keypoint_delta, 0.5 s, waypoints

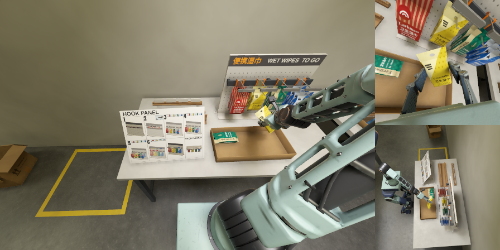R 420 509 496, 24 71 67, 74 -58 35, 67. Base. Camera 715, 0 75 66, 100 0 0

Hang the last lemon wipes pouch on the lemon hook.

R532505526435431562470506511 B500500500
